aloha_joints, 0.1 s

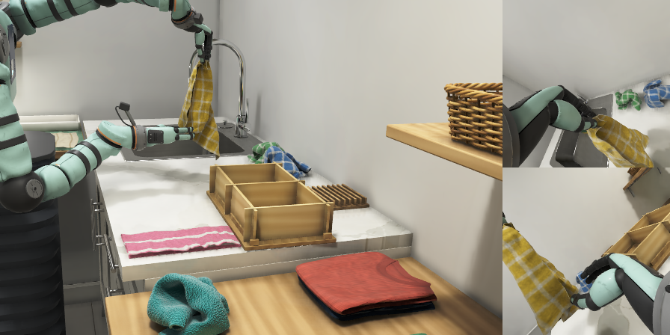R joints 10 13 -39 110 -39 -54 166, 486 -49 142, 75 66 -4, 66 -75 0, 32, tips 13 17 105, 18 62 106, 3 61 105. L joints 114 18 -89 67 114 -123 149, 552 -13 327, 13 11 -98, -76 -63 -18, 0, tips 12 -32 105, 18 -44 106, 4 -43 106. Torso joints 361. Base. Camera 167 -1450 443, 33 90 -27, 94 -34 3
[1.992, 0.316, -1.550, 1.161, 1.997, -2.145, 2.603, 0.00, 0.012, -0.032, 0.105, 0.018, -0.044, 0.106, 0.004, -0.043, 0.106, 0.176, 0.235, -0.684, 1.924, -0.683, -0.936, 2.899, 0.39, 0.013, 0.017, 0.105, 0.018, 0.062, 0.106, 0.003, 0.061, 0.105, 0.361, 0.000, 0.000, 0.000]

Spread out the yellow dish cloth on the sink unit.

[1.978, 0.351, -1.526, 1.216, 1.948, -2.113, 2.553, 0.00, 0.014, -0.046, 0.101, 0.017, -0.036, 0.103, 0.004, -0.039, 0.104, 0.134, 0.299, -0.646, 1.996, -0.586, -0.825, 2.787, 0.39, 0.013, 0.017, 0.105, 0.018, 0.062, 0.106, 0.003, 0.061, 0.106, 0.361, 0.000, 0.000, 0.000]
